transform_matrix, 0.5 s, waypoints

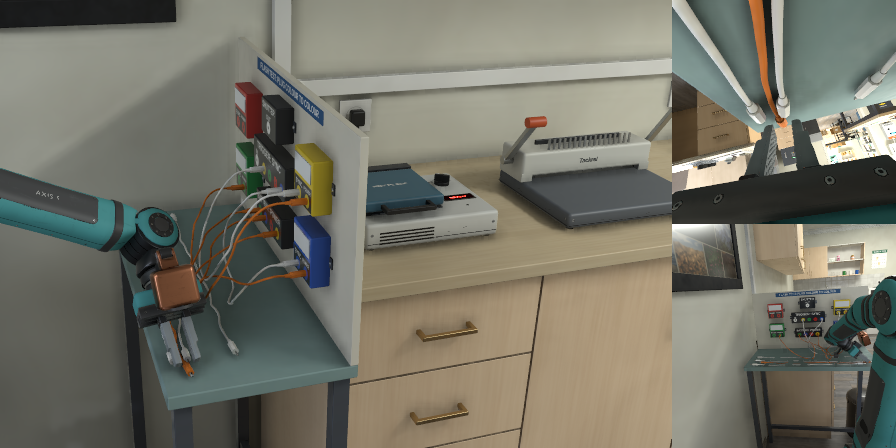R 362 -299 25, -27 -72 -64, 91 -40 6, 21. Base. Camera -421 -1255 797, 71 58 -40, 65 -76 3
matrix: 0.302 0.913 -0.273 0.362 0.566 -0.402 -0.720 -0.299 -0.767 0.063 -0.638 0.025; gripper: 0.021
base: 0.000 0.000 0.000

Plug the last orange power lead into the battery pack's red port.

matrix: 0.304 0.913 -0.271 0.362 0.565 -0.402 -0.720 -0.299 -0.767 0.066 -0.639 0.016; gripper: 0.000
